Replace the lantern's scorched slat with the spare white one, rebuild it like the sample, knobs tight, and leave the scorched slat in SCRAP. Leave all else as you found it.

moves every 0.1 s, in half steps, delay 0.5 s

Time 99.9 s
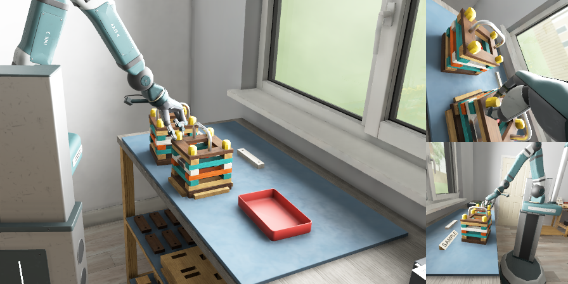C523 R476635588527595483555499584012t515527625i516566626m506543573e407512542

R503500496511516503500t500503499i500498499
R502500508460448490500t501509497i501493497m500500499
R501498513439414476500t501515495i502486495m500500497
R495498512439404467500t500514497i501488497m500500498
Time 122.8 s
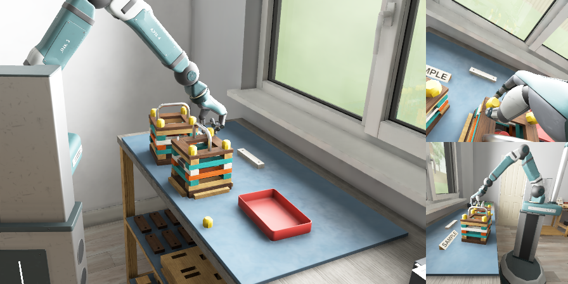C523 R502636601485598511595511528012t516527625i516563625m506544574e426522551

R510500492541594537500i500504500m500500501
R506500490547602531500t499507500i500494500
R502500487555602522500t499507500i500495500
R499500487552586512500i500494500
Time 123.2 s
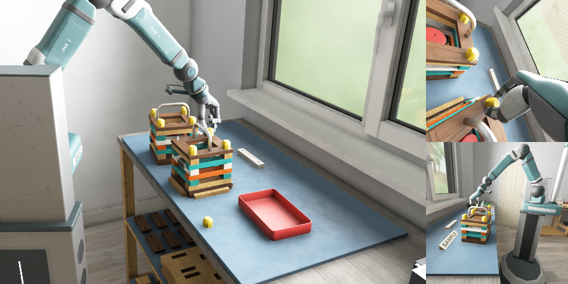C523 R502635601515596476557511581012t518526625i515564625m506544573e425522553

R502500495510516501500t501509498i501491498
R502498508464442492500t503525492i504475491m500500497
R501498513447406483500t504538483i507462480
R495500512449400473500t503533487i505468485m500500498
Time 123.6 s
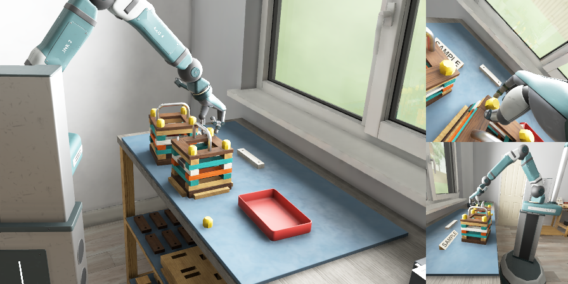C523 R502636601487599501590512541018t516523625i516568626m506544574e427523552

R490500510455398463500t501512497i501490497m500500501
R489500506464412463500t500498500i499503500m500500502
R498500501492482493500t500496500i499505500
R508498498523558526500t499495500i499506500m500500501
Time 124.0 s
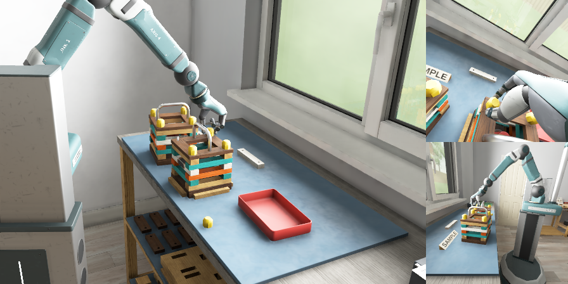C523 R502635601485598511595511528012t515527625i516564626m506544574e426522551

R511500494541594537500t498495500i499507500
R508500489547602531500t499508500i500495500
R501500486554602523500t499508500i500494500
R499500487551586513500t500508499
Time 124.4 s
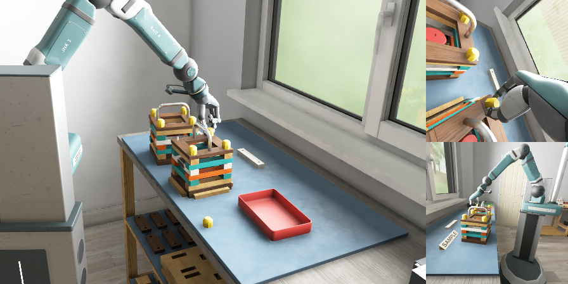C523 R502635601515596476557511581013t517526625i516564626m506544573e425522553

R501500497510516501500t501504499i500497499
R502500508466442491500t502519494i502482494m500500499
R501500513446406481500t504534487i506468486m500500497
R495498512449400473500t503531488i505471487m500500498
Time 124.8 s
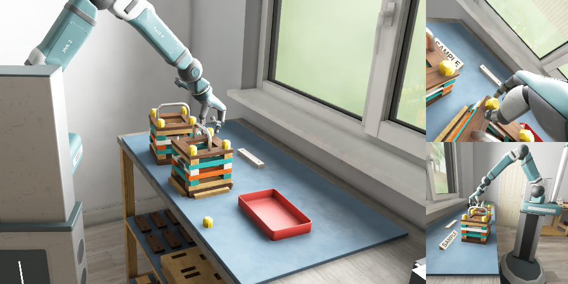C523 R502635601487599501591511541019t515522625i515569626m506544574e427523552

R491500509455398463500t500511498i501491498m500500501
R489500508460406460500t499498500i500503500
R491500505476442472500t499496500i498506500
R496500502492478489500t499495500i500506500
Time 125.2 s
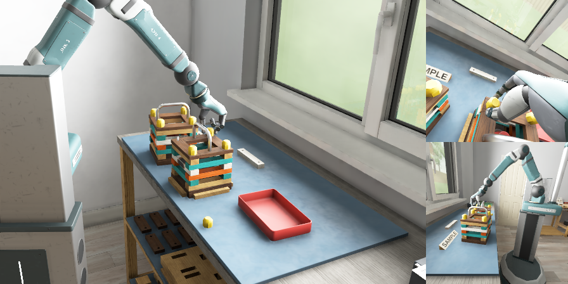C523 R502636601485598511595511528012t515527625i515564625m506544574e426522551

Ri500505500
Rt500499500
R500500500503508505500
R505498497516542521500t500501499
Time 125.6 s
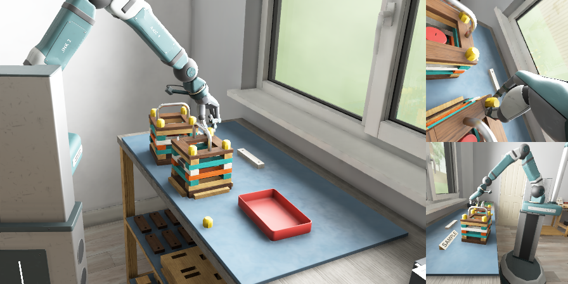C523 R502635601516596476556511582013t516526625i516564626m506544573e425522553

R511498494532578537500m500500501
R511498492542596539500t500501500i500499500
R509500491547602531500t500506500i500494500
R502500487555602522500t500504499i500495499
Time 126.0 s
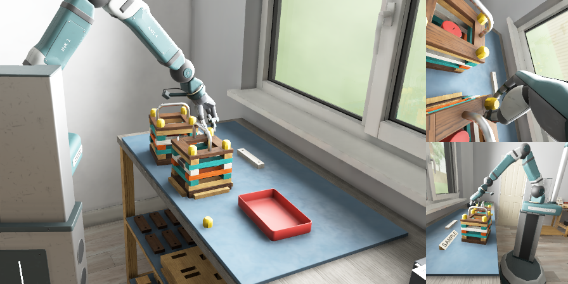C523 R502635601524594474548512587020t515522625i515570625m506544574e424522553

R499500487552586512500t501517496i502484496m500500498
R500500496510518501500t503530489i504473489m500500497
R502498508466444491500t505539482i507464481m500500497
R501498513446406481500m500500497
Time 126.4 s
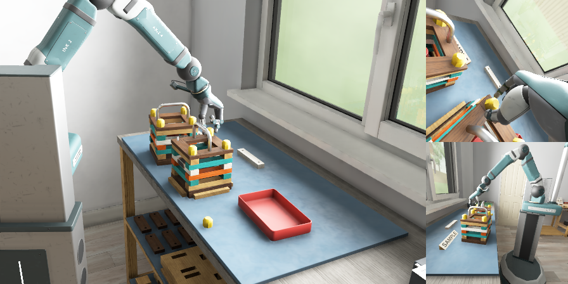C523 R502635601493599490581511557019t515523624i515571625m506544574e426523552

R498498513449398473500t503531488i505472488
R492500511453398464500t500511497i501490497m500500501
R490500508463412461500t499499500i500502501
R499500503492480490500t499498499i499503500
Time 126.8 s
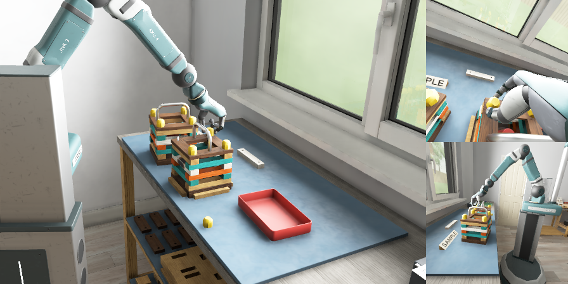C523 R502635601486596523598511514011t515528624i515565625m506544573e426522550

R508498498522556527500t499499500
R512498493541592537500
R509500491547600531500t499500501i500497501m500500502
R502500487555602522500t500508499i500497500
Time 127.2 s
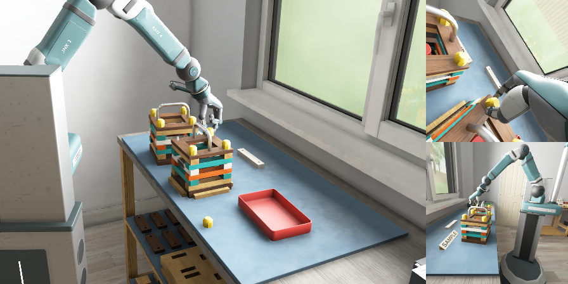C523 R502635601505598481569511572011t517528624i516563624m506544570e426522553

R499502487552586512500t502525493i503481494m500500499
R500500496510518501500t504538484i506468484m500500497
R502498508464444492500t505540481i506465481
R501498513446406481500t505540481i507463480m500500497
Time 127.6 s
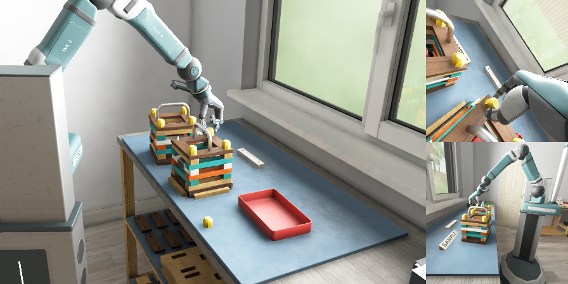C523 R502635601493599490582511557016t516524624i516566624m506544572e426523552

R495498512449398473500t504532487i505472487
R492498511453398464500t501511497i501490497m500500501
R490500508464412463500t500499500i500501500
R499498503492482490500t499498499i499503500
